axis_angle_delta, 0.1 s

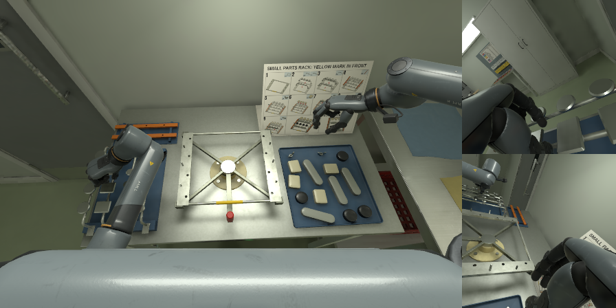R 520 -299 230, -14 22 -97, 58 81 10, 22, tips 17 27 124, 25 66 125, 6 66 124, -13 40 67. L 395 421 113, -10 23 -97, 37 -89 -25, 11, tips 17 -27 124, 25 -65 125, 6 -44 75, -13 -40 67. Base. Head 0 60. Camera 117 0 753, 50 0 -87, 0 -100 0

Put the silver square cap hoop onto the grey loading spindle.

right position: 0.0 0.0 0.0; gripper: 2.2; thumb: 0.0 0.0 0.0; index: 0.0 0.0 0.0; middle: 0.0 -0.1 0.0; ring: 0.0 0.0 0.0
left position: 0.0 -0.1 -1.6; rotation: -0.10 -0.03 -0.99 0.1; gripper: 1.1; index: 0.0 0.0 0.0; middle: 0.0 0.0 0.0; ring: 0.0 0.0 0.0
base: 0.0 0.0 0.0
head: 0.1 0.0
